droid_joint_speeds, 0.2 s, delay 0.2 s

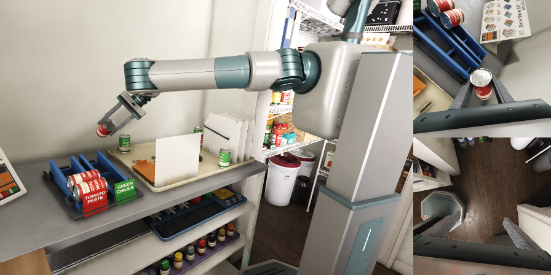R joints 21 109 -54 139 -102 56 -139, 278 -497 143, 0 0 -100, 0 -100 0, 128. L joints 62 74 -74 95 -141 102 8, 506 747 179, -9 74 -67, 24 67 71, 53. Torso joints 765. Base. Camera -527 752 467, 87 -40 -29, -39 -92 10

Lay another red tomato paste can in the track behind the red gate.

[0.00, 0.00, 0.00, 0.00, 0.00, 0.00, 0.00, 0.00, -0.16, 0.33, 0.15, 0.24, 0.21, -0.10, 1.32, 0.66, 0.000, 0.000, 0.000, 0.00]
